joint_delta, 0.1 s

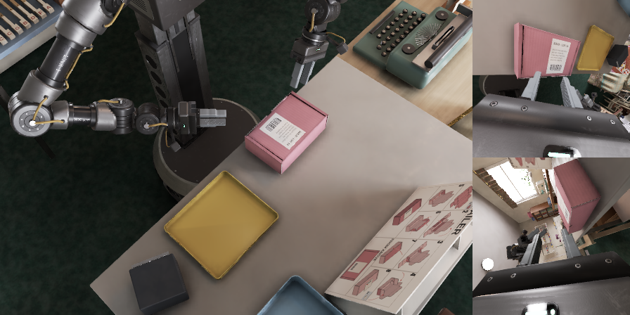R joints -10 61 -54 126 21 6 -56, 357 -197 136, 69 72 -11, -14 -1 -99, 40. L joints 88 24 -100 116 -51 -12 -3, 463 15 189, 11 -50 -86, -3 -87 50, 40. Torso joints 865. Camera 969 -687 1270, -38 32 -87, 72 69 -6

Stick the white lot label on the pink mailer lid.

R480544512513520523522500 L522545511518488538489500
